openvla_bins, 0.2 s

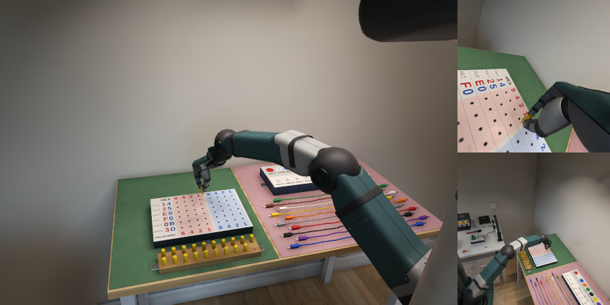R -90 117 1088, -2 89 45, -62 -36 69, 1, tips 15 36 124, 16 57 125, 7 45 63. Camera 692, 3 -89 -45

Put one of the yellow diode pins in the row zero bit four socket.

122 133 139 128 128 128 1 128 128 128 128 128 128 128 128 128
